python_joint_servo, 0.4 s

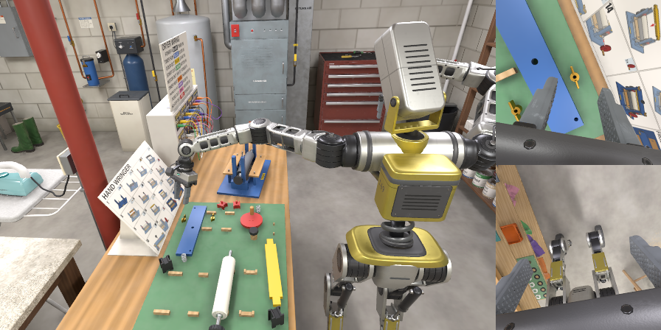R joints 123 27 -94 96 -60 97 -110, 395 -80 361, 0 0 -100, 0 -100 0, 110. L joints 86 47 100 61 79 69 39, 120 765 120, -24 17 -96, 58 81 0, 47. Torso joints 423. Base. Camera -823 382 833, 86 10 -50, 10 -99 -4
right.servo_j([2.143, 0.478, -1.649, 1.682, -1.045, 1.699, -1.923])
right.gripper.move(0.110)
left.servo_j([1.493, 0.814, 1.752, 1.072, 1.373, 1.202, 0.675])
left.gripper.move(0.047)
torso.move(0.423)
base.move(0.000, 0.000, 0.000)

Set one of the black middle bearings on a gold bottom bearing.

right.servo_j([2.140, 0.479, -1.651, 1.686, -1.048, 1.694, -1.922])
left.servo_j([1.424, 0.831, 1.834, 1.348, 1.533, 0.959, 0.207])
torso.move(0.425)
